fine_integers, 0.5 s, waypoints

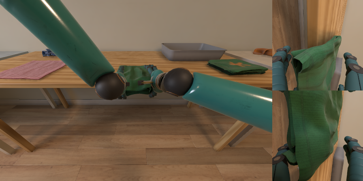R 615 -68 5, 87 17 -47, 45 11 88, 126, tips 0 -75 145, 12 74 147, -12 74 147. L 611 66 -3, 88 0 -47, 47 0 88, 126, tips 0 75 146, 12 -74 146, -12 -74 146. Base. Head 0 34. Camera 196 0 237, 82 0 -57, 0 -100 0
61539,-6758,458,14045,17439,10354,12610,0,-7476,14541,1151,7386,14701,-1152,7369,14698,61120,6648,-330,15638,15612,9407,12610,0,7533,14586,1152,-7431,14622,-1152,-7430,14622,0,0,0,-12,6021

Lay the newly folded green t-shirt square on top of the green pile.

61385,-6854,952,13958,17467,10276,10734,0,-6276,14541,1152,6186,14701,-1151,6169,14698,60976,6618,177,15636,15600,9404,10783,0,6333,14485,1151,-6131,14622,-1152,-6130,14622,53,1,0,-17,6019
